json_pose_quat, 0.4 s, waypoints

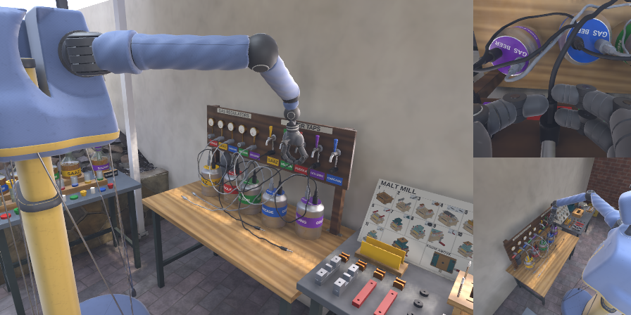R 929 -447 359, 18 0 -98, -8 100 -2, 5, tips 0 -16 160, 15 8 161, -15 14 161. Base. Camera -213 -1354 845, 61 73 -31, 77 -64 2
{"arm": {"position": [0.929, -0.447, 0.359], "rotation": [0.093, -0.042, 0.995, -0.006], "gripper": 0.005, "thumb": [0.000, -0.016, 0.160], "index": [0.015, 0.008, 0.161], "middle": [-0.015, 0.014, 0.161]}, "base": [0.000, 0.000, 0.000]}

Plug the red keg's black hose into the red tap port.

{"arm": {"position": [0.931, -0.445, 0.357], "rotation": [0.093, -0.043, 0.995, -0.005], "gripper": 0.021, "thumb": [0.000, -0.024, 0.159], "index": [0.015, 0.023, 0.160], "middle": [-0.015, 0.022, 0.160]}}
